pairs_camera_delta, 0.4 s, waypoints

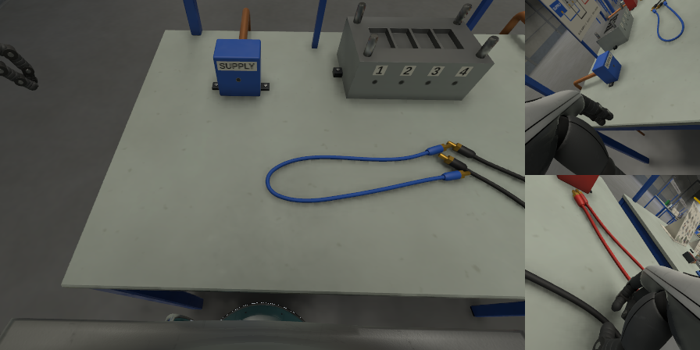R 669 128 403, 0 52 85, 83 -47 29, 10, tips 18 29 106, 18 65 107, 6 43 74. L -413 -118 370, 0 51 86, -78 54 -32, 96, tips 15 12 123, 21 -104 125, 4 -107 125. Base. Head 1 59. Camera 421, 0 -52 -86

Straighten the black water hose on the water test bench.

R: position x=-1 y=+8 z=+15 rotation rx=+0.5 ry=-0.8 rz=-1.3 grip=+1 thumb thumb_x=+0 thumb_y=+0 thumb_z=+0 index index_x=+0 index_y=+0 index_z=+0 middle middle_x=+0 middle_y=+0 middle_z=+0 | L: position x=+0 y=+0 z=+0 thumb thumb_x=+0 thumb_y=+0 thumb_z=+0 index index_x=+0 index_y=-2 index_z=-1 middle middle_x=+0 middle_y=+0 middle_z=+0 | base forward=+0 left=+0 turn_left=+0.0 | head pan=-0.1 tilt=+0.0
